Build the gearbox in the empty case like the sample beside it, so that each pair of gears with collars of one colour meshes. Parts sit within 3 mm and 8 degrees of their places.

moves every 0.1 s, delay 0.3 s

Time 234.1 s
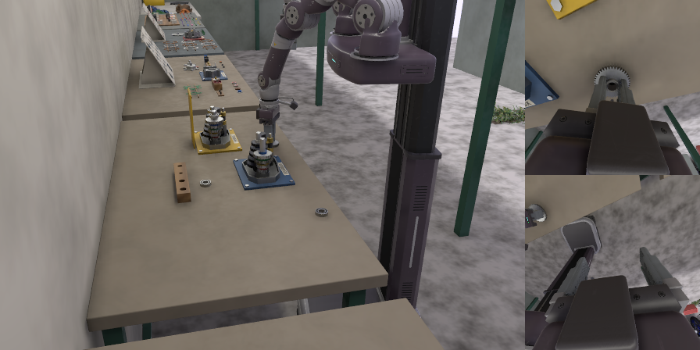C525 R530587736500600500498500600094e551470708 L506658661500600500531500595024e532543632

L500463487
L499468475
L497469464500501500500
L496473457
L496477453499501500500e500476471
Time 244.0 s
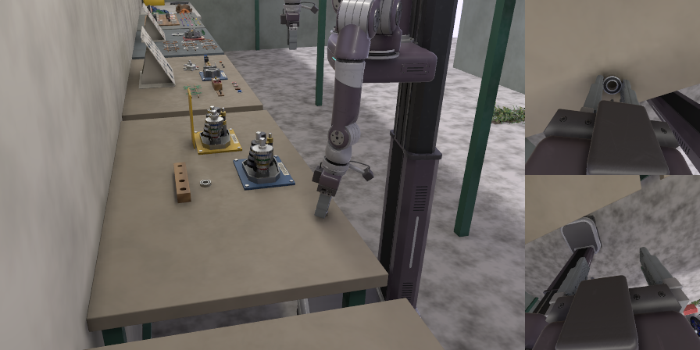C525 R530587736500600500498500600094e550469709 L538661531480598506531500595034e557536539

L486467521
L480466529
L477469534
L476473536
L474475537
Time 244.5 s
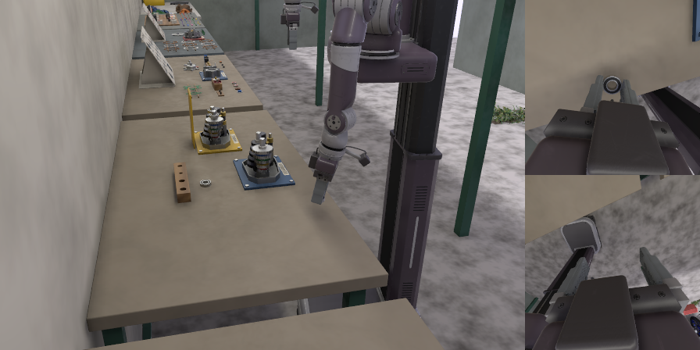C525 R530587736500600500498500600094e550469709 L535650536480598506531501595034e554526543

L474477538
L473478538501500500500
L473478539
L473478539
L473479539
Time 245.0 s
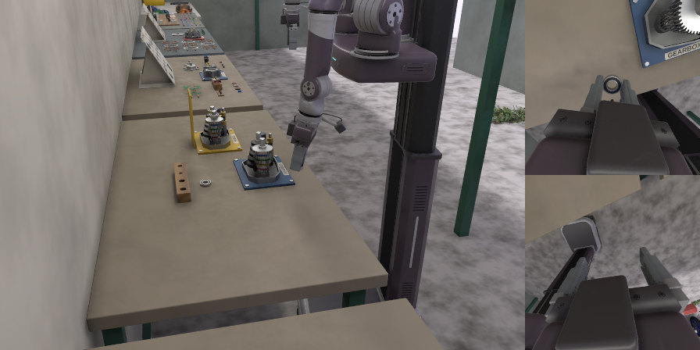C525 R530587736500600500498500600094e550469709 L521635555480598506531501595034e545511560

L473481538
L475486535
L477491532
L484498522
L492504511
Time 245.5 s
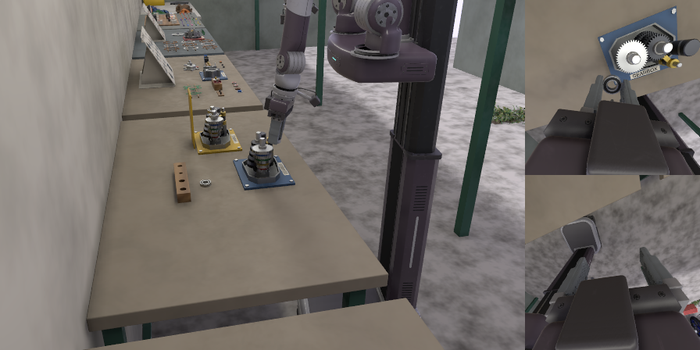C525 R530587736500600500498500600094e550469709 L506624577480598506530500595034e536501576

L497504504
hold
hold
hold
L501503498499500500500
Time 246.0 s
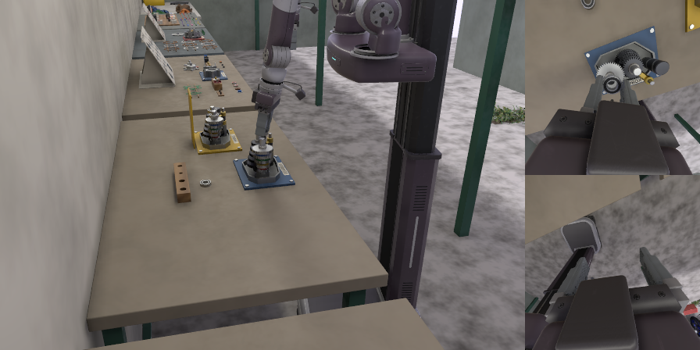C525 R530587736500600500498500600094e550469709 L498623588480598507531500595034e530500582

L501507497
L501508498
L501506498
L501504499
L501504499
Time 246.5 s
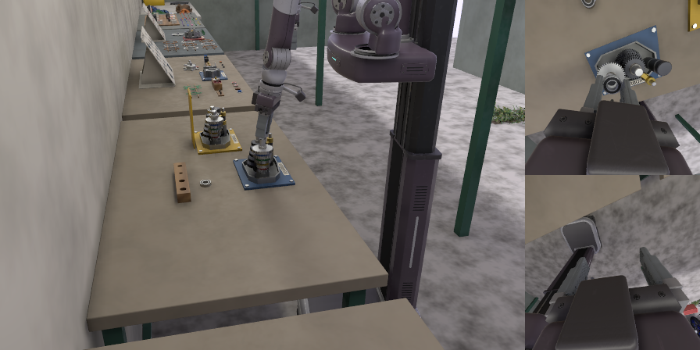C525 R530587736500600500498500600094e550469709 L498625587480598506531500595034e530502582

hold
hold
hold
L500500499
hold
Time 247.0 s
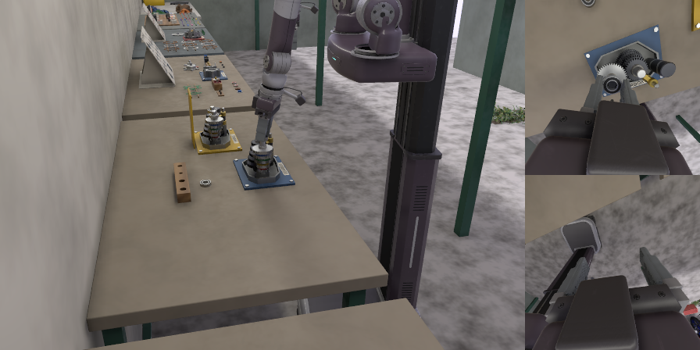C525 R530587736500600500498500600094e550469709 L498627587480598506531500595034e531505582

hold
hold
L501499499
hold
hold
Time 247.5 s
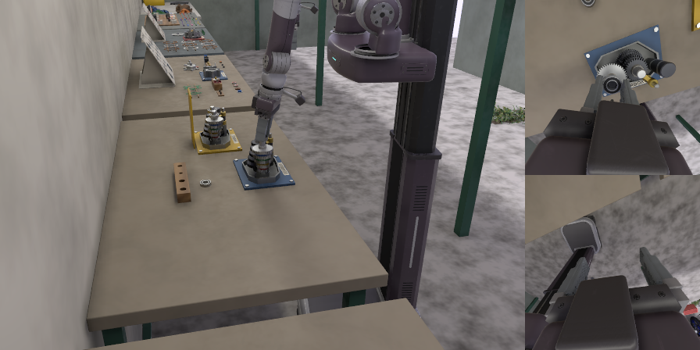C525 R530587736500600500498500600094e550469709 L498627587480598506531500595034e530504582

hold
L501499499500500500510
L501499499500500500508
hold
hold
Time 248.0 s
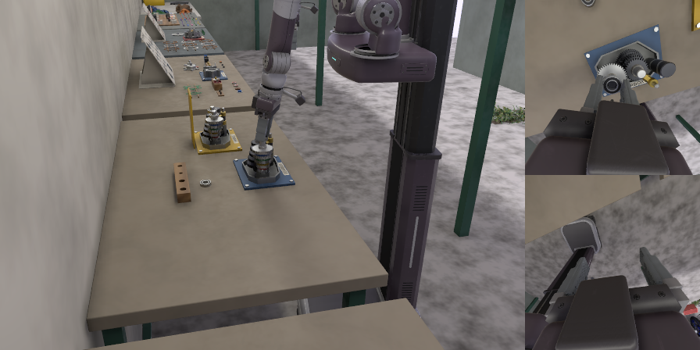C525 R530587736500600500498500600094e550469709 L498627587480598506531500595034e530504582

L500499500
L498494501
L497491501
L495493501
L496497501
L498499500
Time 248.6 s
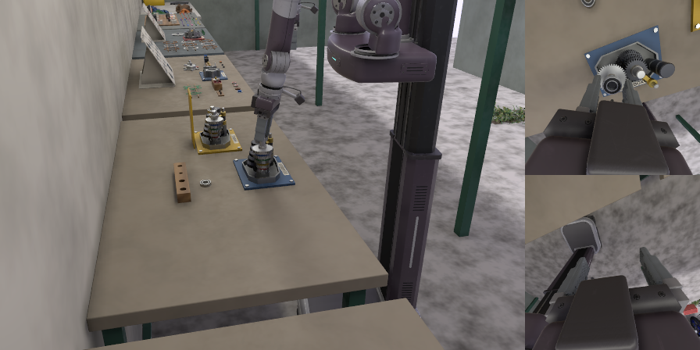C525 R530587736500600500498500600094e550469709 L498626587480598506531500595042e530503583

hold
hold
L501499500500500501479
L501499500
hold
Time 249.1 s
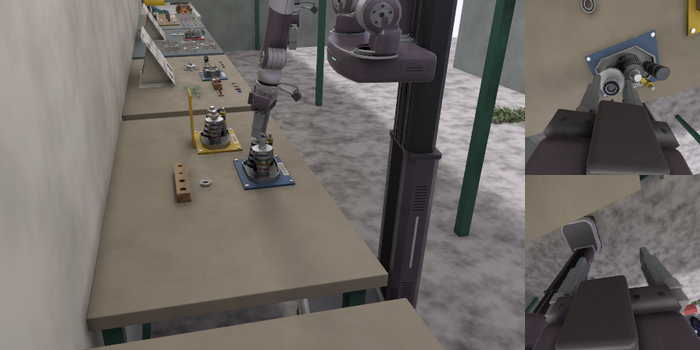C525 R530587736500600500498500600094e550469709 L496624588480598506531500595042e528502583

hold
hold
L501502499
L501506499
L501509499
L502511499
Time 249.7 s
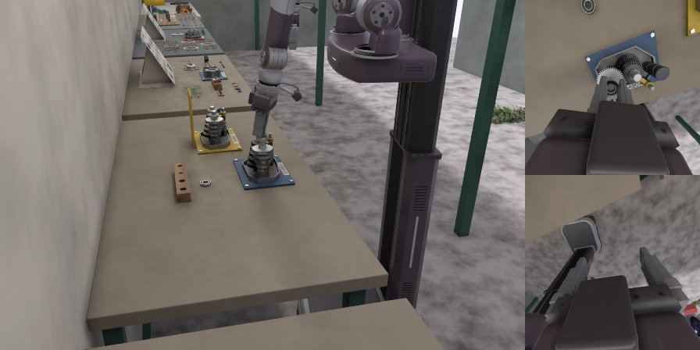C525 R530587736500600500498500600094e550469709 L496624588480598506531501595021e529502583

L501514499
L501517498
L501518498
L501516499
L501514499
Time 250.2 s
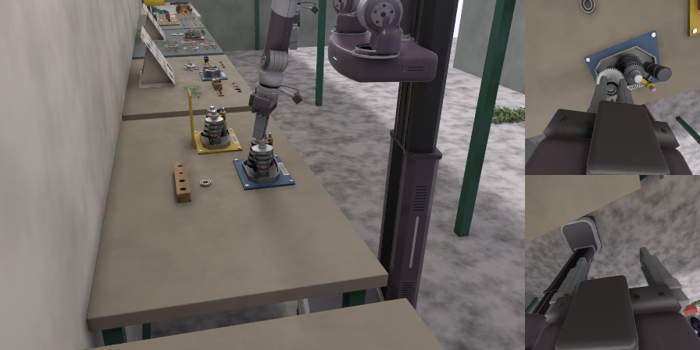C525 R530587737500600500498500600094e550469709 L496626588479598506531501595021e529504583

L501512499
hold
hold
hold
L501506498
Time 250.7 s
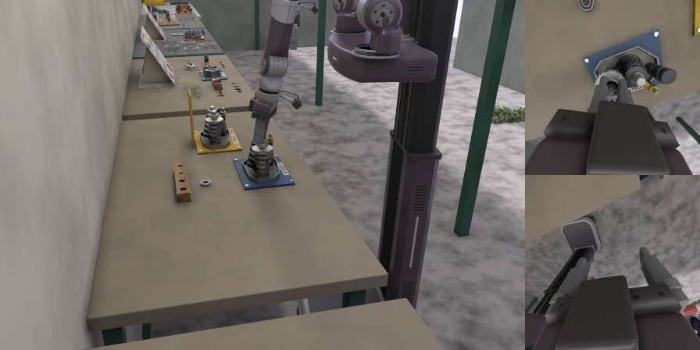C525 R530587736500600500498500600094e550469709 L496630588479598506531501595021e529508583

L502498498
L501484499
L500468499
L501461499
L501459500
